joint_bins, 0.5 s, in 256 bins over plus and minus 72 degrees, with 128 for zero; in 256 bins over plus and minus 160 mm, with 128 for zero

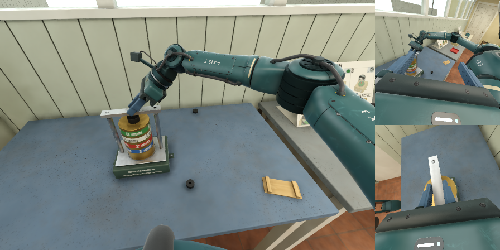R joints 95 10 -96 61 -48 55 -52, 563 102 252, -1 72 -69, 100 1 -1, 25. L joints 18 54 60 134 -48 87 1, 239 271 491, 50 -85 -16, -86 -50 -3, 110. Torso joints 458. Base. Head -8 40. Camera 113 -12 546, 76 -11 -64, -14 -99 0

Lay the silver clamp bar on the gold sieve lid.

127 128 128 128 127 127 127 28 128 128 128 128 128 128 128 255 128 128 128 128 128 128
